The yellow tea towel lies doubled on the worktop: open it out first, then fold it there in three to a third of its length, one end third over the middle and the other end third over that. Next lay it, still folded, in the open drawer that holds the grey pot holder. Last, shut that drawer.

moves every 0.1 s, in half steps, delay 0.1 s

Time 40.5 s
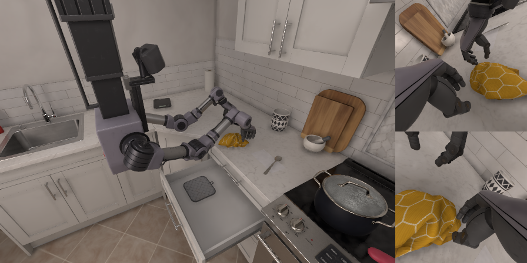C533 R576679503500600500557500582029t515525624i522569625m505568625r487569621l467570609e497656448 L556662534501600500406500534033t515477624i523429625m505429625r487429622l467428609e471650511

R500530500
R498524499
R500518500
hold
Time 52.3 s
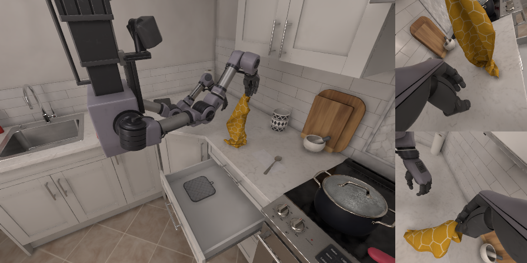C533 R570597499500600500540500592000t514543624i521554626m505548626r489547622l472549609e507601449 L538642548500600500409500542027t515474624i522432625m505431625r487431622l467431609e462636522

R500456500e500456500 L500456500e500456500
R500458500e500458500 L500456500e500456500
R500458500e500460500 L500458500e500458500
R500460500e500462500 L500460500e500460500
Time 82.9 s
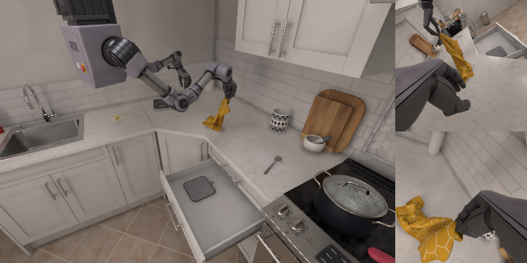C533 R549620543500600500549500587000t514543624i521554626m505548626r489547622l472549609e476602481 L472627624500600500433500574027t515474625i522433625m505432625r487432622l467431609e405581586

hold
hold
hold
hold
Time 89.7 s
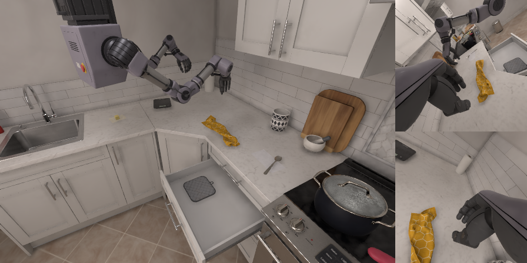C533 R541615561501600500509499600027t515526624i522568625m505568625r487568621l467569610e478593496 L476594616520598495433517572027t515474625i522433625m505432625r487432622l467431609e404584584

R456432596500480500500t500500501m500499500l500499500
R456434596500480500500t500502500
R457434593500480500500t500499500 L500500500
R465446574500484500500
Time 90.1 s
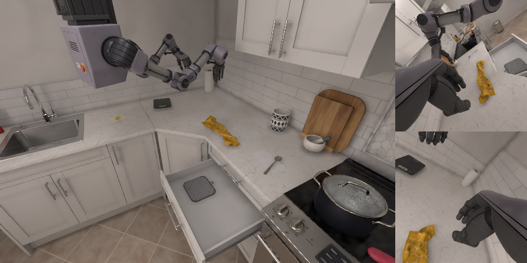C533 R531599583500600500493500600024t515528624i522567625m505567625r487567621l468568610e475576517 L476592615520598495433518572027t515474625i522433625m505432625r487432622l467431609e405583584

R475462554500488500500t500499500
R488482528
R495492511
hold
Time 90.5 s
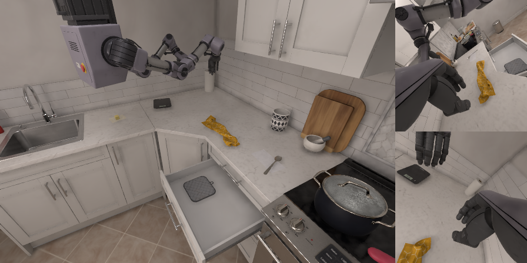C533 R527592593500600499486501599025t515527624i522567625m505567625r487567621l468568610e474569522 L476592616520598495433518572027t515474625i522433625m505432625r487432622l467431609e405583584

hold
hold
R502506501 L500504500
R502512501e501514498 L500512500e498514499
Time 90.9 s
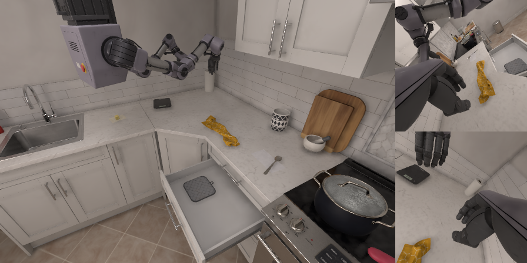C533 R527592593500600500486500599025t515527624i522567625m505567625r487567621l468568610e474569522 L476592615520598495433518572027t515474625i522433625m505432625r487432622l467431609e405583584

R501520498e500524500 L500522500e500524500
R499530497e500534500 L498530499e500532500
R500536500e500538500 L500534500e498536499
R500546500e500544500 L500544500e498544499
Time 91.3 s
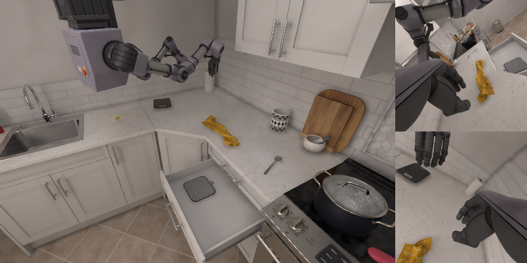C533 R527597593500600500486500599025t515527624i522567625m505567625r487567621l468568610e474574522 L476597615520598495433518572027t515474625i522433625m505432625r487432622l467431609e405587584

R500552500e498550499 L500552500e498550499
R500558500e499554497 L500560500e496554498
R500554500e498552499 L500556500e496552498
R500552500e498550499 L500552500e498550499
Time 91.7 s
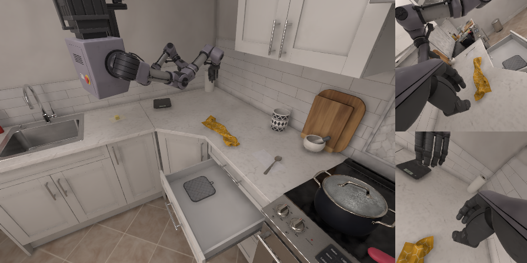C533 R527608593500600500486500599025t515527624i522567625m505567625r487567621l468568610e474584522 L476609615520598495433518572027t515474625i522433625m505432625r487432622l467431609e404597584

R500546500e500548500 L500544500e500546500
R500544500e500546500 L500544500e500546500
R500544500e500546500 L500544500e500546500
R500544500e500546500 L500546500e500546500
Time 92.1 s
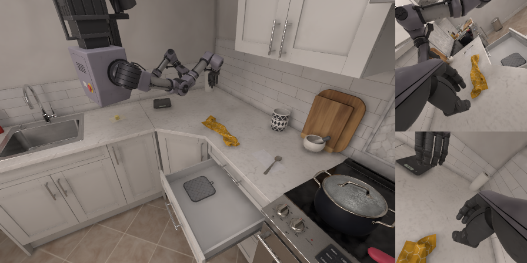C533 R527618593500600500486500599025t515527624i522567625m505567625r487567621l468568610e474594522 L476618615520598495433518572027t515474625i522433625m505432625r487432622l467431609e404607584

R500548500e500546500 L500546500e498546499
R500544500e500544500 L500544500e500544500
R500544500e500546500 L500544500e500546500
R500544500e500546500 L500546500e500546500
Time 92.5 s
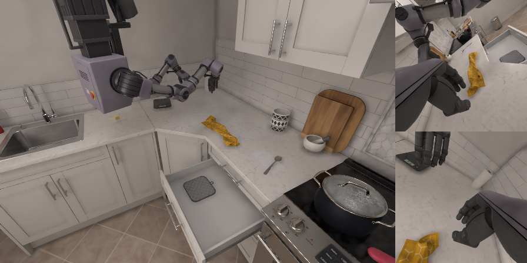C533 R527628593500600500486500599025t515527624i522567625m505567625r487567621l468568610e474603522 L476628615520598495433518572027t515474625i522433625m505432625r487432622l467431609e404617584

R500546500e500546500 L500546500e498546499
R500544500e500546500 L500544500e500546500
R500544500e500544500 L500542500e500544500
R502544501e500544500 L500544500e500544500
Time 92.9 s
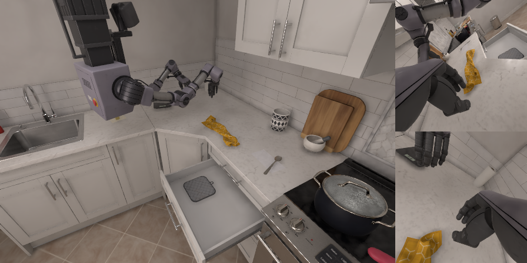C533 R527639593500600500486500599025t515527624i522567625m505567625r487567621l468568610e474615522 L476639615520598495433518572027t515474625i522433625m505432625r487432622l467431609e404629584

R500544500e500546500 L500546500e500546500
R500546500e500548500 L500548500e498548499
R500548500e498548499 L500548500e500548500
R500548500e500548500 L500546500e500548500
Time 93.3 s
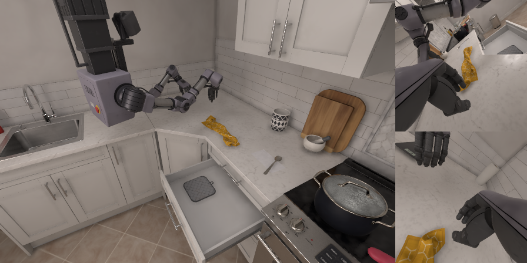C533 R527647593500600500486500599025t515527624i522567625m505567625r487567621l468568610e474622522 L476647615520598495433518572027t515474625i522433625m505432625r487432622l467431609e404636584

R500548500e500548500 L500548500e500548500
R500546500e500548500 L500546500e500546500
R500548500e498548499 L500548500e498548499
R500544500e500546500 L500544500e500544500
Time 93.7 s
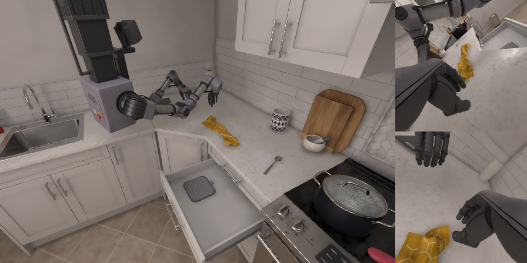C533 R527658593500600500486500599025t515527624i522567625m505567625r487567621l468568610e474635522 L476658615520598495433518572027t515474625i522433625m505432625r487432622l467431609e404649584

R500540500e500544500 L500538500e500542500
R500532500e502540501 L500532500e501540503
R500522500e502528501 L500522500e501528503
R501512503 L502514501e500516500
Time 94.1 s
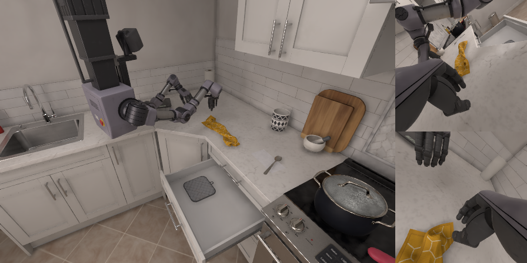C533 R527665593500600500486500599025t515527624i522567625m505567625r487567621l468568610e474641522 L476665615520598495433518572027t515474625i522433625m505432625r487432622l467431609e404655584

hold
R500502500
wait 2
R500502500
R501508503
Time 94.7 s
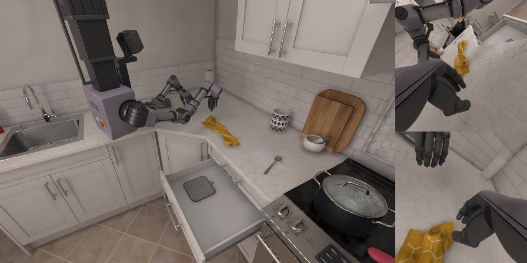C533 R527665593500600500486500599025t515527624i522567625m505567625r487567621l468568610e474643522 L476666616520598495433518572027t515474625i522433625m505432625r487432622l467431609e405657584

R504522506500498500500
R506538510500494500500t500499500i500501500m500501500r500501500l500501500
R509552513500492500500
R508554515503494499500
